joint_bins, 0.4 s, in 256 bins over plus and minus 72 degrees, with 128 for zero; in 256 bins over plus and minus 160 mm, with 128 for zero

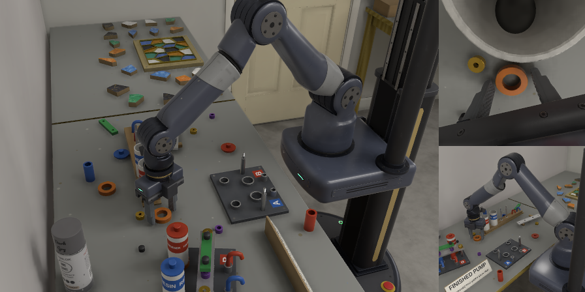R joints -14 53 73 0 54 75, 571 131 17, 0 0 -100, -87 -50 0, 58. Torso joints 420. Base. Camera 702 975 808, -25 -78 -57, -96 30 2

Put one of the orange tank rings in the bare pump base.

128 128 128 128 128 129 90 128 128 128 128
